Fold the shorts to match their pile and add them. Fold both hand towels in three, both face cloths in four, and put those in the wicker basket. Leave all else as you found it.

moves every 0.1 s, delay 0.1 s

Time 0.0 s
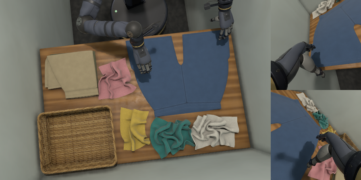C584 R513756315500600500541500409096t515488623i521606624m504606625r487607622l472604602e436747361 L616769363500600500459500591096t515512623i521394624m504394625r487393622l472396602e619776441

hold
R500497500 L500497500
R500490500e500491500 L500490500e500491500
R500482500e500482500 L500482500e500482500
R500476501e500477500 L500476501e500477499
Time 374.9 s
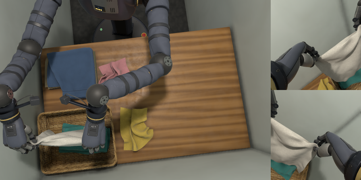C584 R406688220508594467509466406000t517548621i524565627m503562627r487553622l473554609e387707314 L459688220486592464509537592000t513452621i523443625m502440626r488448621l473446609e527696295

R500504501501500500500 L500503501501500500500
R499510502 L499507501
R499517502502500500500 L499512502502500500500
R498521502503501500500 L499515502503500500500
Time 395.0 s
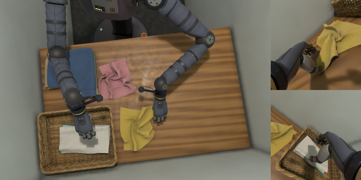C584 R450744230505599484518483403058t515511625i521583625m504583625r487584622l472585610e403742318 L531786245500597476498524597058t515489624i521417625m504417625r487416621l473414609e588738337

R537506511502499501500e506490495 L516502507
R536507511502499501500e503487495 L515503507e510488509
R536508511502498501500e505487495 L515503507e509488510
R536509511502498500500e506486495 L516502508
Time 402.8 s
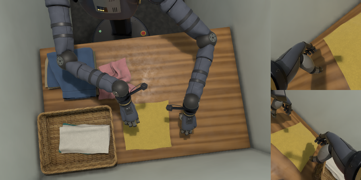C584 R501752244503599490534490406058t515511625i521583625m504583625r487584622l472585610e422729307 L568773233500600497488503599066t515493624i521413625m504413625r487412621l472411609e589732335

R495499499 L495499499
hold
hold
R502500500
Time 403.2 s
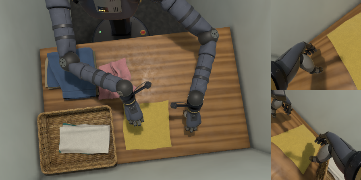C584 R504752245504599490536490407058t515511625i521583625m504583625r487584622l472585610e424729306 L570773235500600497486503599066t515493624i521413625m504413625r487412621l472411609e590732338

hold
hold
hold
hold
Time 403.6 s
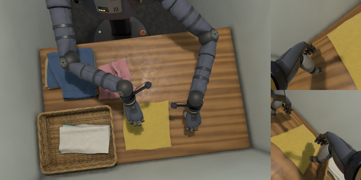C584 R504752245504599490536490407058t515511625i521583625m504583625r487584622l472585610e424729306 L571773235500600497486503599066t515493624i521413625m504413625r487412621l472411609e590732338

hold
R498504496500501500500t500495500i500505500m500505500r500505500l501503500e496496499 L494501499t500501500i500499500m500499500r500499500l500498499
R494510490501502500500e495491497 L487502497500501501500
R489515484501503501500e494490497 L479504495500503502500
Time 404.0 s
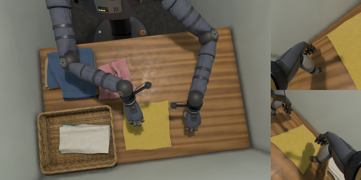C584 R504752244504599490535490407059t515510625i521584625m504584625r487585622l473586610e423728306 L570773235500600497486503599066t515493624i521413625m504413625r487412621l473411609e590732337

R488519480501503501500l500502499e495488497 L474505494500503502500t500501500
R488521479501504500500i500501500l499502499e497486496 L472506493500503502500
R487521479501505500500e500488497 L472506493500503502500
R487521479501505501500e505489498 L473507494499503502500
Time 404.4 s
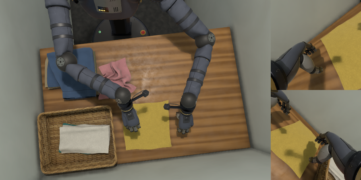C584 R499760236502600492531492405067t515506625i521588625m504588625r487589622l473588610e421723305 L559776232497600497490503599068t515494624i521412625m504412625r487412621l473413610e586734334

R488521480502505501500e509494500 L473507494499504503500
R489523481502505501500e511502503 L474508495500504503500
R490524483501506501500 L478509495500504503500
R494523489501505501500 L486509496500504503500
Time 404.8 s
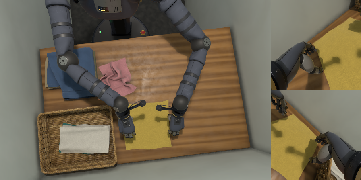C584 R494770228500600495524495403068t515506625i521588625m504588625r487589622l473587610e425721305 L548779230493600497495503600068t515495624i521412625m504412625r487412621l473413610e581737330

R497521495501504501500 L493509498500503503500
R499518499 L498508500
R500515500 L500507501
R500514500 L500507500
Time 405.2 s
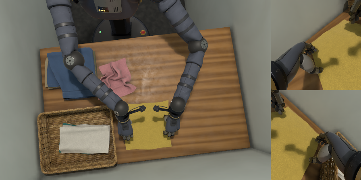C584 R492779224499600497518497402068t515506625i521588625m504588625r487589622l473587610e430724306 L544783228489599497499503600068t515495624i521412625m504412625r487412621l473413610e579739329

R500514500 L500507500
R500514500 L500508500500501500500
R500513501 L500509500
R500510500 L499508501
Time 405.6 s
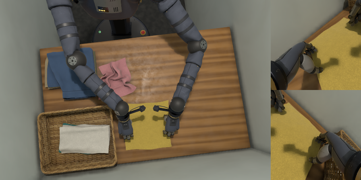C584 R492785224499600496518497402068t515506625i521588625m504588625r487589622l473587610e432727308 L544786228489599497500503600068t515495624i521412625m504412625r487412621l473413610e579740329

R500507500 L499506501
R500504500 L500503500
hold
Rt501499500
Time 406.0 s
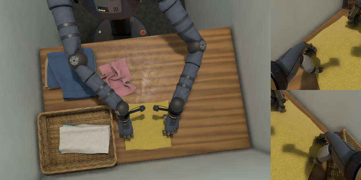C584 R492788224499600496518497402068t514506625i521588625m504588625r487589622l473587610e433729308 L544788229489599497500503600068t515494624i521412625m504412625r487412621l473413610e578741329

Lm500500501
Rt501500500i500499500r500497500l499501499 L500502500t500499500i500501500r500503500l499500500
Rt501509500i500495500m500497500r500494500l499498499 Lt500492500i500505500m500502500r500506500l499503500
Rt501518499i500490500m500495499 Lt501484499i500509500m500504499l499503499
Rt502523498i500488500m500493499r500495500l500498499 Lt501481499i500510500m500506499r500504500
